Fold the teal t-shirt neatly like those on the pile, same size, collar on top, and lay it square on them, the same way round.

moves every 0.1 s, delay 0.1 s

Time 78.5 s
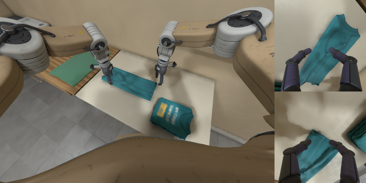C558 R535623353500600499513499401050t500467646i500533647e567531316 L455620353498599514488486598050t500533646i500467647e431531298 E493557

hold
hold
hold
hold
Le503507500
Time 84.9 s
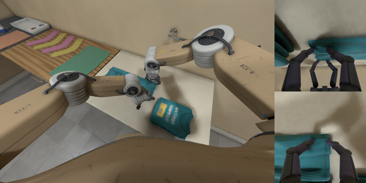C558 R529638359517593533589500454034t500474646i500525647e554541314 L516638330525584549411500546034t500526646i500475647e446561291 E493557

R499504498 L500504499
R499503499 L499503499
R500503499 L499503499
R500498498 L499498499
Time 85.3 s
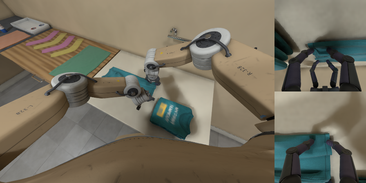C557 R529640360517593534589500454034t500475646i500525647e553542314 L516640330525584549411500546034t500526646i500475647e446562291 E493557

hold
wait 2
Ri500501500
hold
R500499499
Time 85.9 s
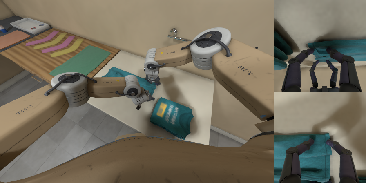C558 R529639359517593533589500454034t500474646i500525646e554542314 L516640330525584549411500546034t500526646i500475647e446562291 E493557

L500499499
R500500499t500500501 L500500499i500501500
L500501500
R500500499
hold
R500501499 L499500500
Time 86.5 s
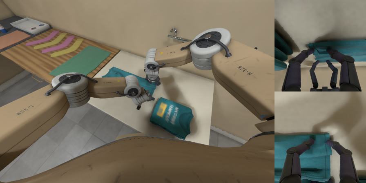C557 R529640360517593534589500454034t500475646i500525646e554542315 L517640331525584549411500546033t500526646i500475646e447562291 E493557

L500501500
Rt500502499i500499500 Lt500499500i500501500
Rt500506499i500494499 Lt500495498i500507498
Rt500509497i500489497 Lt500490497i500513496
Rt500510497i500487496 Lt500489497i500515496
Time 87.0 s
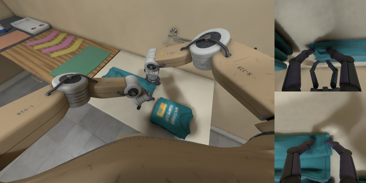C557 R529640360517593534589500454025t500479645i500521645e554542314 L517640331525584549411500546024t500522645i500481645e447562291 E493557

Rt500507498i500491498
R500500499t500502500i500497500 L500500499t500496500i500504500
Rt500500501i500501501 Lt500499501i500500502
Rt500499502i500503502 Lt500500501i500498502
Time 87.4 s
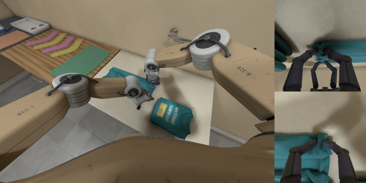C557 R529640360517593534589500454012t500485644i500514644e554542314 L517641331525584549411500546010t500516644i500489643e447562291 E493557

R501500499t500498502i500503502 L500500500i500497502
R501501499i500503502 Lt500500501
Rt500499501 Lt500501501
Rt500499501 Li500497502
hold
Rt500497501i500503501 Lt500503501i500495502
Rt500495501i500504501 Lt500505501i500493501
Rt500494501i500505501 Lt500506501i500492501
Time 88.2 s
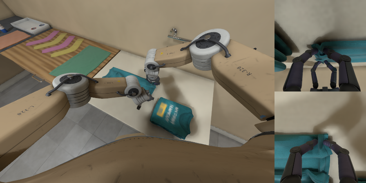C557 R529640360517593534589500454015t500484645i500516645e554542315 L517641331525584549411500546014t500517645i500486645e447562291 E493557

Rt500493501i500506501 Li500492502
Rt500493502i500506502 Lt500505501i500492502
Rt500498501i500502501 L499501499t500501501i500498502
Rt500503500i500495500 Lt500497499i500504499
Rt500507498i500489497 Lt500493498i500510497
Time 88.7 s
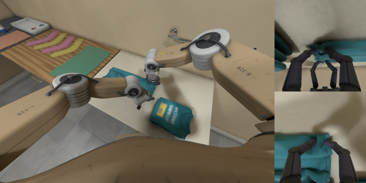C557 R529640360517593534589500454021t500481645i500518645e554542315 L517640331525584549411500546021t500520645i500482645e447562291 E493557

Rt500509497i500487495 Lt500491497i500513496
R500500498t500510497i500487495 Lt500491497i500513495
R500500498 L500501499t500490497i500513495
Rt500504500i500496500 Lt500492498i500509497
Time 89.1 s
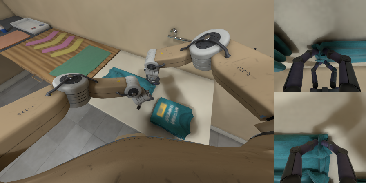C558 R529640360517593534589500454004t500488643i500508642e554543314 L517641331525584549411500546004t500513643i500492642e447562291 E493557

Rt500502500i500498500 L500500498t500496499i500504499
R501501499t500500501i500500501 Lt500498500i500501500
Ri500501501 L500501499t500499500i500499501
Rt500499501i500502502 Lt500500501i500498502
Ri500503502 Lt500501501i500497502
Rt500498501 Lt500499501i500500501
Ri500503501 Li500501500
Rt500497501 Lt500497499i500503499
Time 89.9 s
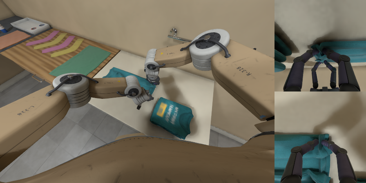C557 R529640360517593534589500454007t500488644i500511645e554543315 L517641332525584549411499546005t500512644i500491644e447562291 E493557

R500501498t500501500i500497499 Lt500493498i500509497
Rt500505499i500491497 L500501499t500492497i500510496
R500501499t500509497i500485494 Lt500493498
Rt500512495i500482492 Lt500490496i500513494
Rt500516492i500476487 Lt500485493i500521489
Rt500519490i500473484 Lt500481490i500526485
Rt500521489i500470482 Lt500478488i500529482
Ri500470481 Li500529482
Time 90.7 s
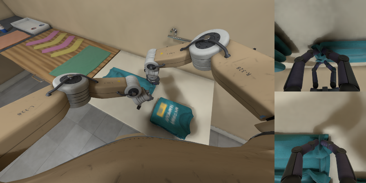C557 R529640360517593534589500454001t500490644i500508644e553543314 L517641332525584549411499546001t500511644i500493644e447562291 E493557

Li500529481
Rt500521488 Lt500478488
L500501499
hold
Ri500469481
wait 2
R501497498 L500497499
R501493498 L499493499
R500490499e503500501 L499489499
R499486498t500522488i500469480e504499501 L498486498
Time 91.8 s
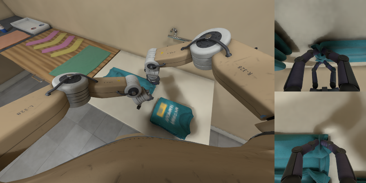C558 R529639360517593533589500454001t500490644i500507644e555542314 L517639331525584549411500546001t500511644i500493644e446561291 E493557

R499485498 L498485498
R498483498 L498484499
R498483498 L497483499499500500500
R498482499499500500500 L497481499
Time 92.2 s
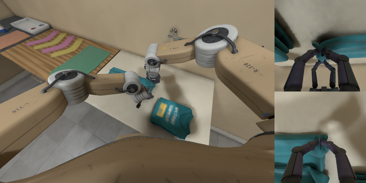C558 R528633360517593534589500454001t500490644i500507644e556538315 L516633331525584549411500546001t500511644i500493644e445558293 E493557

R498481499 L497481499
R498481499 L496481499500500500500
R497481499 L495481500
R496481499e495487499 L495481500e498494502
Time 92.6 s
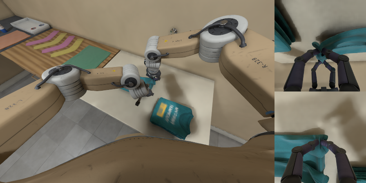C558 R528625360517593533589500454001t500490644i500507644e556533315 L514625331525584548411500546001t500511644i500493644e443555294 E493557

R496482499 L495482499e495490504
R495482499 L494482500e496488504
R495483499 L494483500500500500500e496490503
R495484499 L494484500e495491503
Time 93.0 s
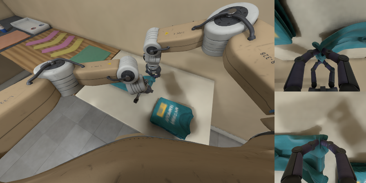C558 R526618360517593533589500454001t500490644i500507644e555528314 L512618332525584548411500546001t500511644i500493644e441550295 E493557

R496486499 L494486500
R496487500 L495487500
R496488500 L496488500
R497490499 L496490499e497490502
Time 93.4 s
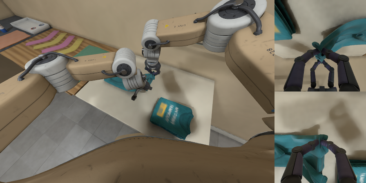C558 R524612360517593533589500454001t500490644i500507644e554525314 L510612332525584548411500546001t500511644i500493644e440547296 E493557

R498494499
hold
hold
hold
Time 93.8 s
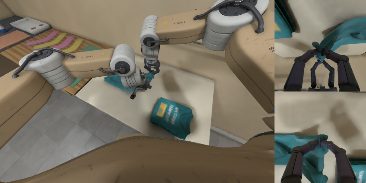C558 R523611360517593533589500454001t500490644i500507644e553524314 L510611332525584548411500546001t500511644i500493644e439545297 E493557

hold
R500498498 B502503500
B508511500
B515522499
B522532499
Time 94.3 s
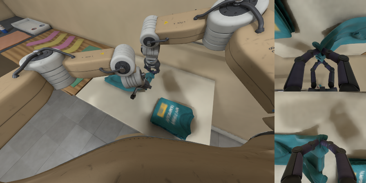C557 R523610361517593533589500454001t500490644i500507644e550524315 L509610333525584548411500546001t500511644i500493644e436545298 E493557

B528540499
L499498499 B532546499
B535550499
B535551499
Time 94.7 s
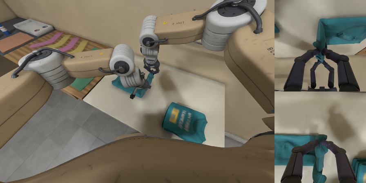C558 R523611361517593533589500454001t500490644i500507644e550524315 L509611333525584548411501546001t500511644i500493644e436545298 E493557

B535550499
B532546500
B527538500
B521530499
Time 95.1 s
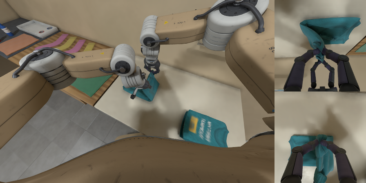C558 R524611360517593533589500454001t500490644i500507644e552524314 L510611332525584548411501546001t500511644i500493644e438545297 E493557

B513519500
B506509500
hold
hold
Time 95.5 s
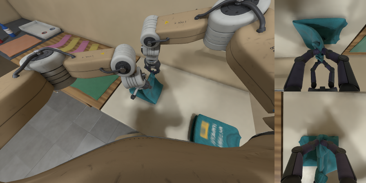C558 R524610360517593533589500454001t500490644i500507644e555524313 L510610332526584548411501546001t500511644i500493644e441545296 E493557

hold
hold
hold
hold
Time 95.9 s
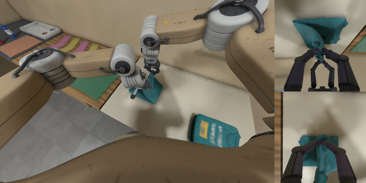C558 R523611360517593533589500454001t500490644i500507644e553524314 L510610332525584548411500546001t500511644i500493644e440545297 E493557

hold
hold
hold
R498501500 L497501500
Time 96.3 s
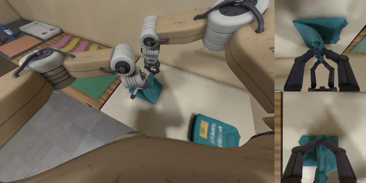C558 R523610360517593533589500454001t500490644i500507644e553524314 L510610332525584548411500546001t500511644i500493644e440545297 E493557

R496504501 L495504501
R494507500501500501500 L494507501
R493508500 L494508501
R493509501501499501500 L493509502
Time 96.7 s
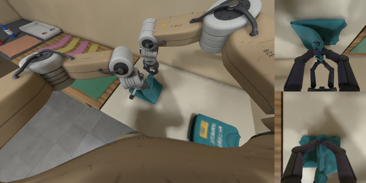C558 R521614361516593533589501454001t500490644i500507644e551527313 L508614333525584548411500546001t500511644i500493644e437547297 E493557

R493509502501499501500 L492509502501499500500
R493511502501500501500 L493511502
R493512502502500502500 L492512502
R493512502 L492513503
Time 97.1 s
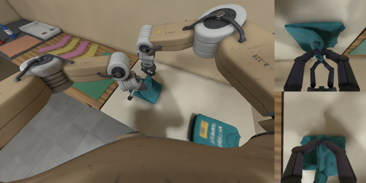C558 R518619363514593535589503454001t500490644i500507644e549531313 L504619335525584549411500545001t500511644i500493644e434551296 E493557

R492513502501500501500 L493513502
R493512502501500502500 L492513502
R494512502 L493513502
R495512502501500501500 L494513501
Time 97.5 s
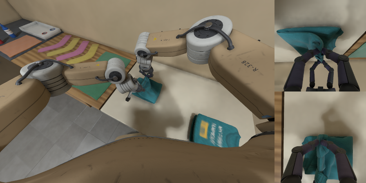C558 R515625364513593535589505454001t500490644i500507644e545536312 L501626337525584549411500545001t500511644i500493644e431554296 E493557

R495512501501500502500 L494512501
R495511500 L495511501
R496510500 L497510500
R497509500501500500500 L497508500
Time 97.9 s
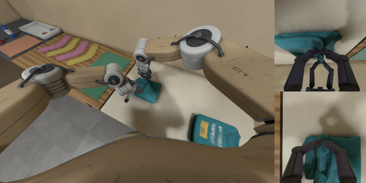C558 R513631365511593536589507454001t500490644i500507644e543540311 L499631337525584549411500545001t500511644i500493644e429557295 E493557

R497507500 L497507500
R499503499
R501500499 L500500499
hold
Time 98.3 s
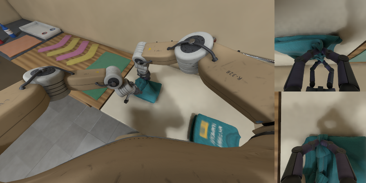C558 R512633366511592536589507455001t500490644i500507644e541543310 L499634338525584549411500545001t500511644i500493644e429558294 E493557

hold
R498498499501500501500i500470481 L498498500i500529482
R496497500501500502500t500515493i500478488 L495498501t500485492i500521488
R495497501501500503500t500502499i500496498 L494498502t500497498i500504498
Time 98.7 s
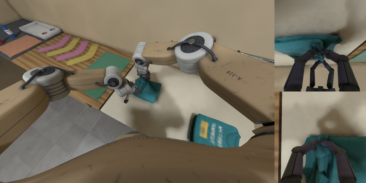C558 R511633366510592537589509455001t500490644i500507644e541543310 L498634338525584549411500545001t500511644i500493644e428558294 E493557

R495497502502500503500t500492502i500510502 L494499502t500508502i500489503
R495497501502500503500t500489502i500514503 L495499502t500511502i500486503
R496497501502500503500t500490502i500514503 L494498502t500511502i500485503
R495498501502500504500t500492500i500511501 L494498502t500508500i500489501
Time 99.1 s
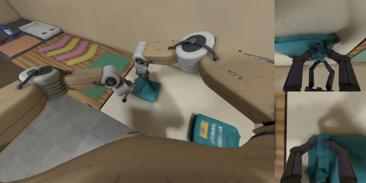C558 R509633368506592539588514455022t500480646i500518647e542542311 L495634340525584549411500545022t500520646i500482646e426558294 E493557

R494498501502500504500i500506500 L494498502t500505500
R495497502502500503500t500496500i500504500 L494499502t500504500i500496500
R494497502502500504500t500495500i500505500 L493499502t500505500i500495500
R494497502502500504500 L492498502
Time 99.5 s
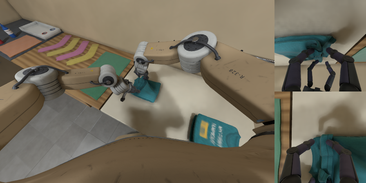C558 R506632369501591542587520455034t500475646i500525647e544542311 L492634341525584549411500545035t500526646i500475647e423558294 E493557

R494497501502500504500 L493498503t500502500
R494497501502500504500 L493498503i500499500
R494496502502500504500 L493498502
R494496502502499504500 L493498502
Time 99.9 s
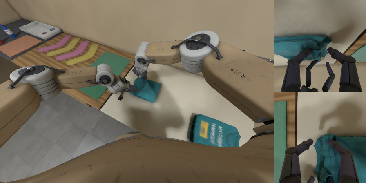C558 R502631371496589544586526456040t500472646i500528647e545542312 L489633342525584549411500545040t500528646i500472647e420557294 E493557

R494496502502499504500 L493497503
R494495502502500503500 L494496503
R495494502502500503500 L494494502
R496490501502500503500 L495491501
